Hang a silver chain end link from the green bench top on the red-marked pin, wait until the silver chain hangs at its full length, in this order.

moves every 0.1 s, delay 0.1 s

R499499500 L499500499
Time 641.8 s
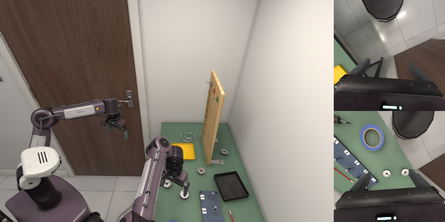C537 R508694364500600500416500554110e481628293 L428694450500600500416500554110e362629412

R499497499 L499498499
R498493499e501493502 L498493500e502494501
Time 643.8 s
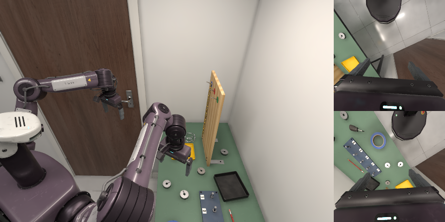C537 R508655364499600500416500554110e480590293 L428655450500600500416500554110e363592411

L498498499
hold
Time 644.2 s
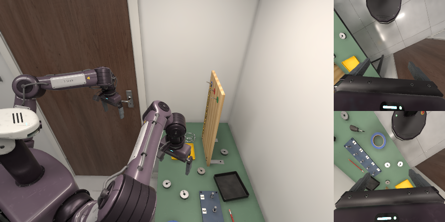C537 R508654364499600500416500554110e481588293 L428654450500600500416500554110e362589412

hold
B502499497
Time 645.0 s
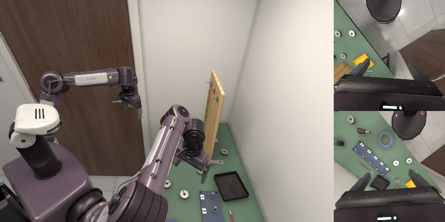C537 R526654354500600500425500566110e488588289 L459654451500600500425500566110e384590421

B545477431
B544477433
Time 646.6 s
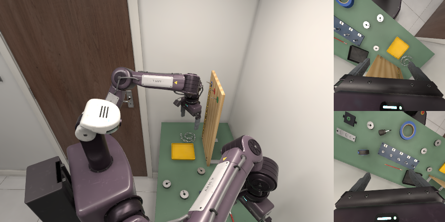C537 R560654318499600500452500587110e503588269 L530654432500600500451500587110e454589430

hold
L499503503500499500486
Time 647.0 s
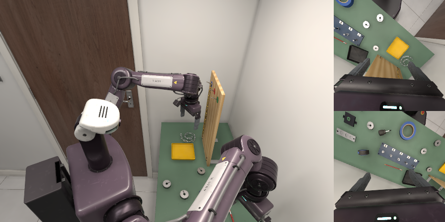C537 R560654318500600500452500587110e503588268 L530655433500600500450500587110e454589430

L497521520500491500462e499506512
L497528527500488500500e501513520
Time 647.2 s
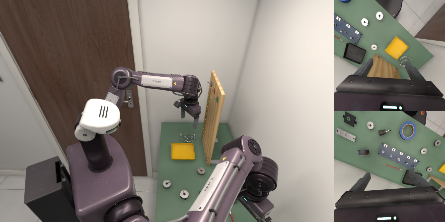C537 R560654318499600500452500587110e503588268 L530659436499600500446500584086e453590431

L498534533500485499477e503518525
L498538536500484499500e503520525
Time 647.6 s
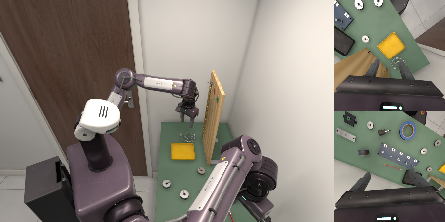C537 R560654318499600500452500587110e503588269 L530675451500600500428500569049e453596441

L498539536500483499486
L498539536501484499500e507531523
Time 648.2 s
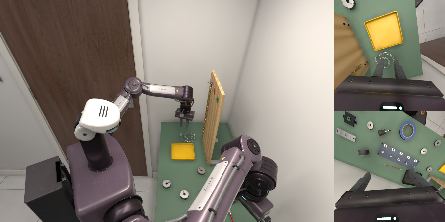C537 R560654318500600500452500587110e503588268 L529702476499600500407500536028e457615456

L498540534501484499500e513538509
L498540528500485500500e513539505
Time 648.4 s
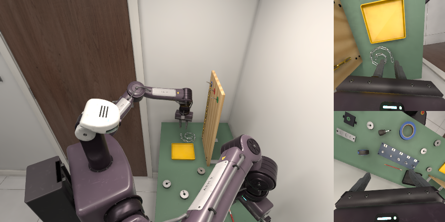C537 R560654318500600500452500587110e503588268 L529711484500600500403500524028e459623459

L498539523500486500500e514536501
L499534516501489499500e512530499
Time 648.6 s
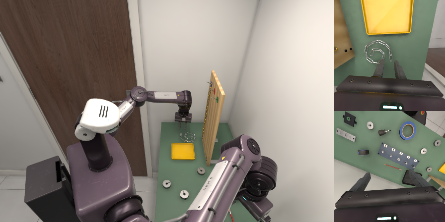C537 R560654318500600500452500587110e503588268 L528720490499600499401500513028e461632460

L499528509501493499500e509525498
L499519504501496499500
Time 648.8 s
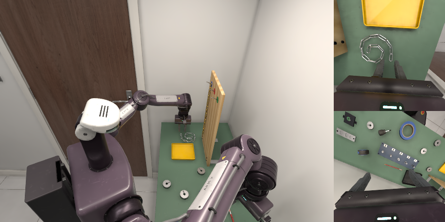C537 R560654318500600500452500587110e503588268 L529728493500600500400500505028e463638460

L499511500500498500500
L498505499500499500500
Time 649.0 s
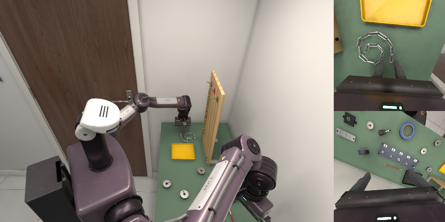C537 R560654318500600500452500587110e502588268 L529732494500600500400500502028e464642461

hold
hold
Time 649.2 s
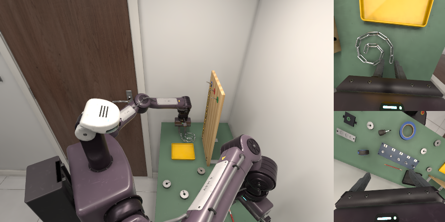C537 R560654318500600500452500587110e502588268 L528733494500600500400500502028e464643460

hold
hold
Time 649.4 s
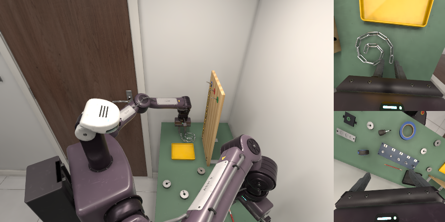C537 R560654318500600500452500587110e502588268 L529733494500600500400500502028e464643460

hold
L498498499
hold
L498499499
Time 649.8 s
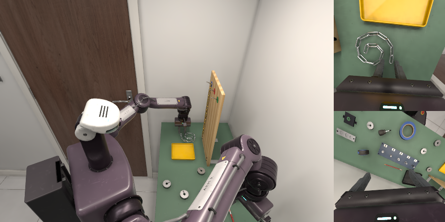C537 R560654318500600500452500587110e503588268 L528732494500600500400500502028e464643461

hold
hold
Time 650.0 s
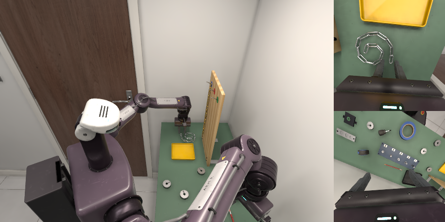C537 R560654318500600500452500587110e503588268 L528732494500600500400500502028e464643461

hold
L497501499
L496503499
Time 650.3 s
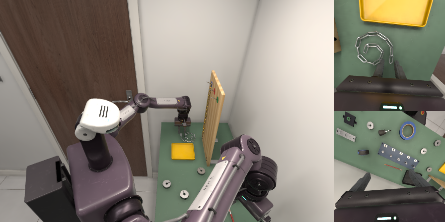C537 R560654318500600500452500587110e503588268 L528732494500600500400500502028e464643461

L496503500500501500500
L497503500
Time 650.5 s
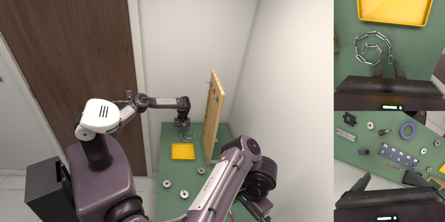C537 R560654318500600500452500587110e503588268 L528733494500600500400500502028e463643461

L497504499
L497504499e502509500
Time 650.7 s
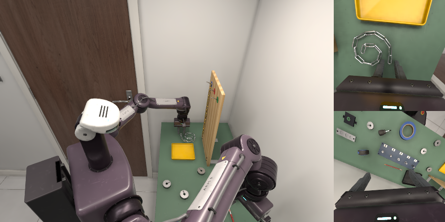C537 R560654318500600500452500587110e503588268 L527734494500600500400500503028e463643461

L497504499
L497505500
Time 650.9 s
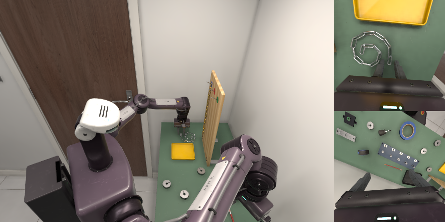C537 R560654318500600500452500587110e503588268 L527735494500600500400500503028e463645462

L498505500
L499505499
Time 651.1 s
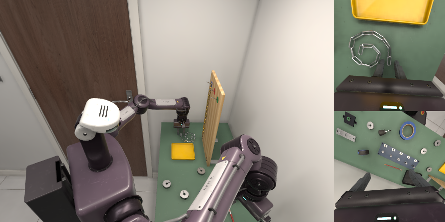C537 R560654318500600500452500587110e503588268 L527736494500600500400500503028e463646462

L499499499
hold
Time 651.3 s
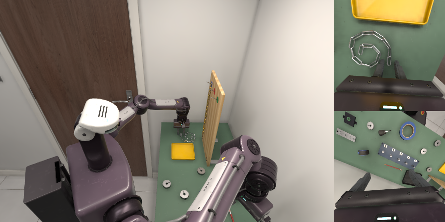C537 R560654318500600500452500587110e503588268 L527736494500600500400500503028e463646462

hold
hold
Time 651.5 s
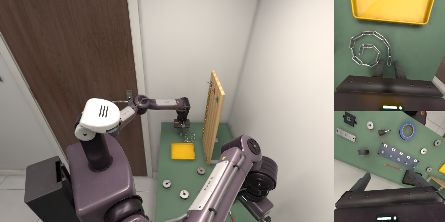C537 R560654318499600500452500587110e503588268 L527736494500600500400500503028e463646462

hold
hold
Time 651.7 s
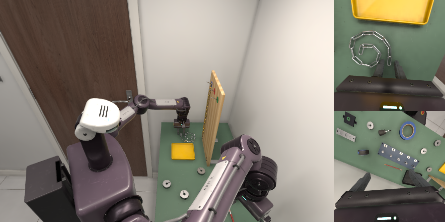C537 R560654318500600500452500587110e503588268 L527736494500600500400500503028e463646462

hold
L498498499500500500472
hold
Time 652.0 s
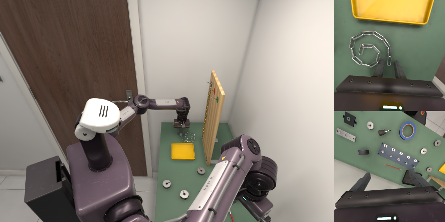C537 R560654318500600500452500587110e503588268 L527736494500600500400500503028e463646462

hold
hold
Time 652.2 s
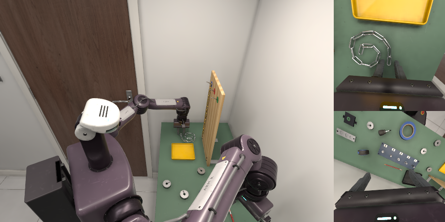C537 R560654318500600500452500587110e503588268 L527736494500600500400500503022e463646462

hold
hold
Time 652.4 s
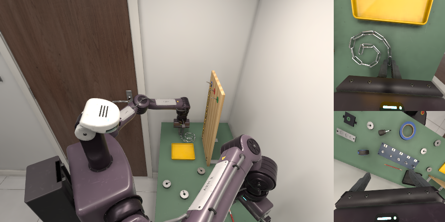C537 R560654318500600500452500587110e503588268 L527736494500600500400500503011e463646462

hold
hold
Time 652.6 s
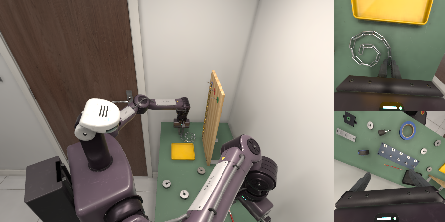C537 R560654318500600500452500587110e503588268 L527736494500600500400500503011e463646462

L499496499
L499491499500501499500
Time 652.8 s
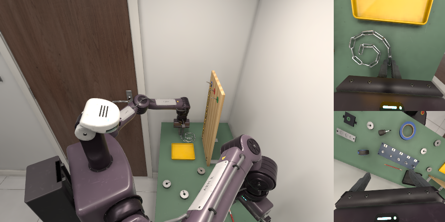C537 R560654318500600500452500587110e503588268 L527736494500600500400500503011e463646462

L499483499500503497500
L498475499500504495500
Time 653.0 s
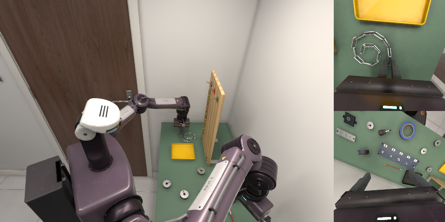C537 R560654318499600500452500587110e503588268 L527733494501600500400501504011e462645462

L498466500501507493500
L499459499501510490500
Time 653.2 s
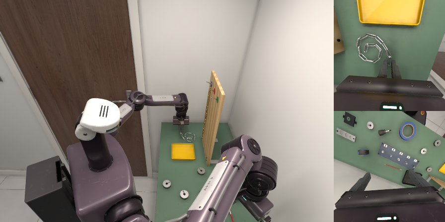C537 R560654318499600500452500587110e503588268 L527727494506600500400506508011e458642465

L499453499502512487500
L500449499503514485500e461481510
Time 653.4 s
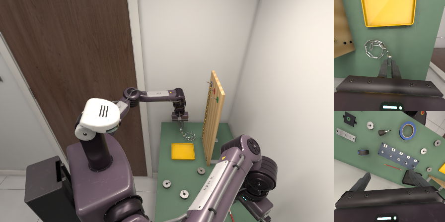C537 R560654318499600500452500587110e503588268 L527718494514599501402514517011e450638468

L500448499504516484500
L500448499505517484500
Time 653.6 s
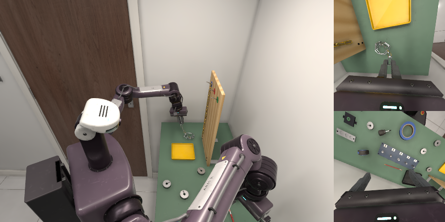C537 R560654318499600500452500587110e503588268 L527706494526596501407525528011e440633470

L500448499506516484500
L500448499507515484500
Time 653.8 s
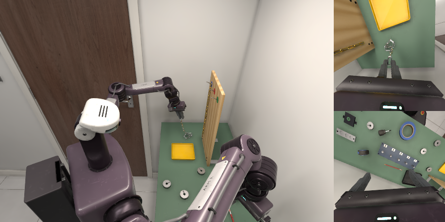C537 R560654318500600500452500587110e503588268 L527694494538592501416535541011e431631472

L500448499508515484500e470497500
L500447499509515484500e473498499
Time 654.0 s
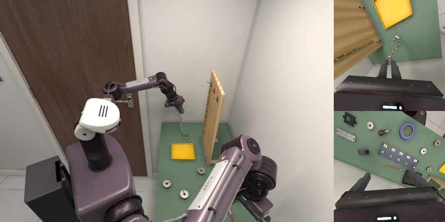C537 R560654318500600500452500587110e503588268 L527683494550587501426542553011e423631473

L500447498510514484500e476500499
L500448498511513484500
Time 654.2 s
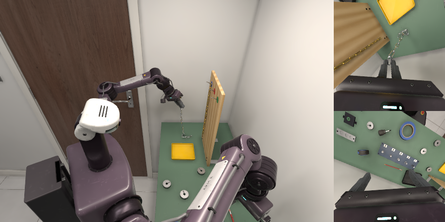C537 R560654318500600500452500587110e503588268 L527671494560580501438546564011e417630472

L501448496512513485500
L503447493512512485500
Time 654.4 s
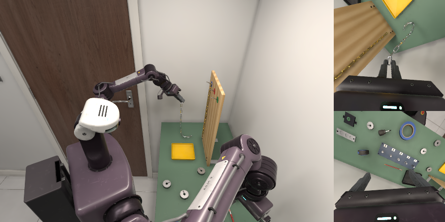C537 R560654318500600500452500587110e503588268 L527660494570572501451547574011e411631472

L505447489513511484500
L507448485514511484500
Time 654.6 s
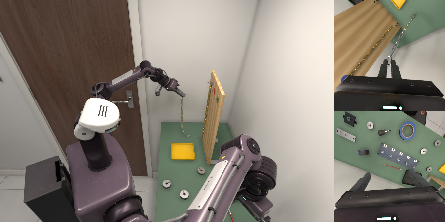C537 R560654319500600500452500587110e503588268 L528648492578563501463544582011e408631472

L509449480514510484500e493498498
L511452477515509485500e495497498
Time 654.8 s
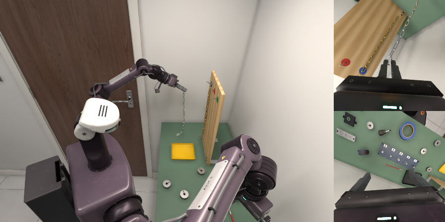C537 R560654318500600500452500587110e503588268 L530636489585553501476538589011e406632472

L514460473515508487500e500497499
L517469469515508489500e504496500
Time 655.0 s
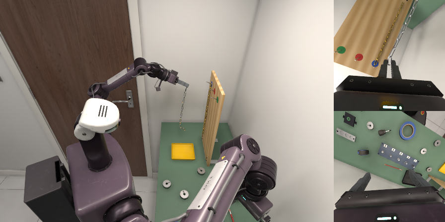C537 R560654318500600500452500587110e503588268 L533626484590543501485530594011e404631471

L520477467515507490500e508494500
L521485467514506492500
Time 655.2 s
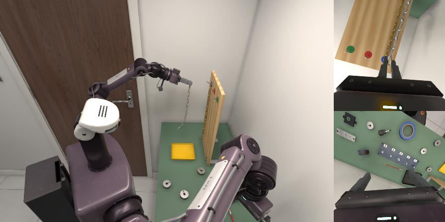C537 R560654318500600500452500587110e503588269 L537620477593536500493519598011e405630471

L520492469512505494500
L519497471509503496500
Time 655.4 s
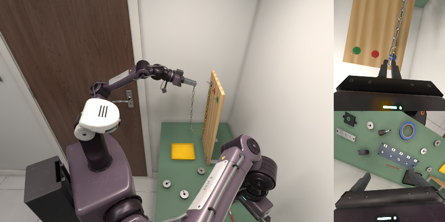C537 R560654318500600500452500587110e503588269 L542618470595530499498509600011e407629471

L517499476507502496500
L514500480504502496500
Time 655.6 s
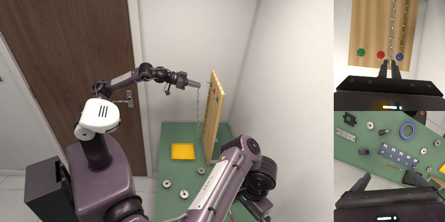C537 R560654318500600500452500587110e503588269 L547618463596528499500502600011e410628471

L511499484502502496500
L509499488501501497500
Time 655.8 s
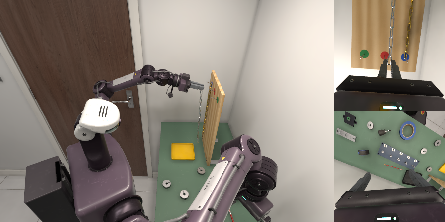C537 R560654318500600500452500587110e503588269 L550618460597525498502500600011e412627471

L507499492500501497500
L504499495
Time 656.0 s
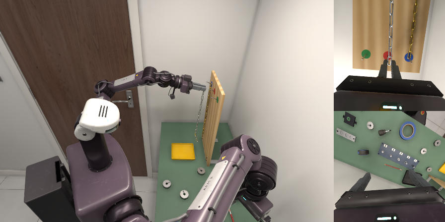C537 R560654318500600500452500587110e503588268 L552618457597523498503499600011e414627471

L502499498500500498500
hold
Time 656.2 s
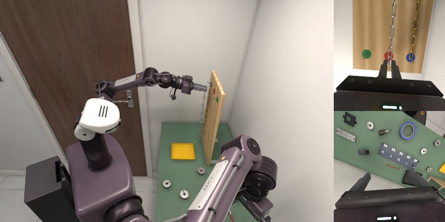C537 R560654318500600500452500587110e503588268 L553618457598522497503500600011e415627471

hold
hold
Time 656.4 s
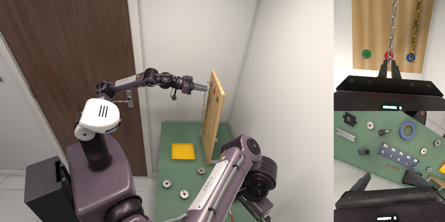C537 R560654318500600500452500587110e503588268 L553618457598521497503500600011e415627471

hold
hold
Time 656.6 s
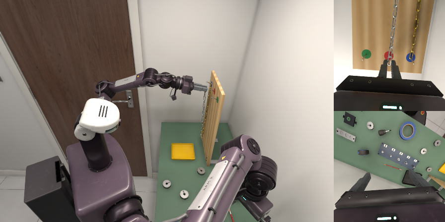C537 R560654318500600500452500587110e503588268 L553618457598521497503500600011e415627471

hold
hold
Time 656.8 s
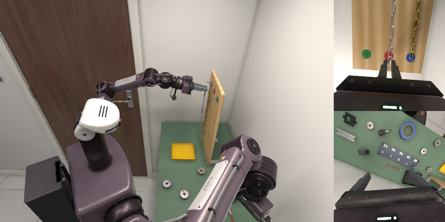C537 R560654318500600500452500587110e503588268 L553618457598521497503500600011e415627471

hold
hold
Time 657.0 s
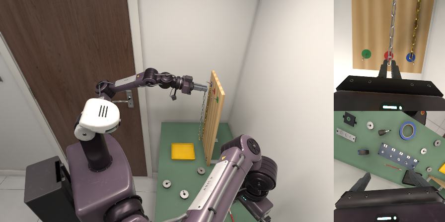C537 R560654318500600500452500587110e503588268 L553618457598521497503500600011e415627471

hold
hold
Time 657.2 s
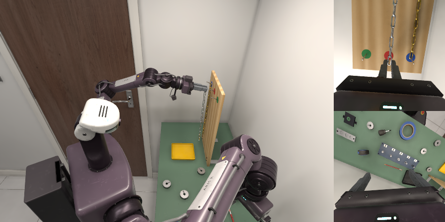C537 R560654318500600500452500587110e503588268 L553618457598521497503500600011e415627471

hold
hold
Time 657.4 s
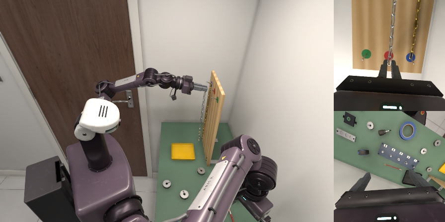C537 R560654318500600500452500587110e503588268 L553618457598521497503500600011e415627471

hold
hold
